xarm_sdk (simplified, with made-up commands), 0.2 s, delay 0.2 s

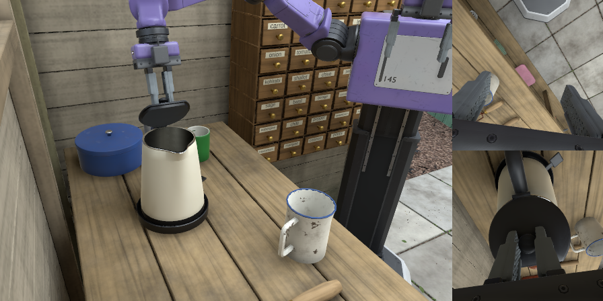R 546 -565 1088, 20 20 -96, -70 71 1, 23. L 355 -56 1204, 0 0 -100, 0 100 0, 94. Camera 1189 -200 1360, -83 -27 -48, -33 95 3
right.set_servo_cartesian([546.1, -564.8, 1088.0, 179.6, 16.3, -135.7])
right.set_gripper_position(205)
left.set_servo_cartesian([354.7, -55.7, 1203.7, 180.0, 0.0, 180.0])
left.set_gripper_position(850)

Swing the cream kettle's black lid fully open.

right.set_servo_cartesian([527.9, -582.9, 1095.2, 179.4, 23.2, -136.1])
right.set_gripper_position(0)
left.set_servo_cartesian([354.7, -55.5, 1203.8, 180.0, 0.0, 180.0])
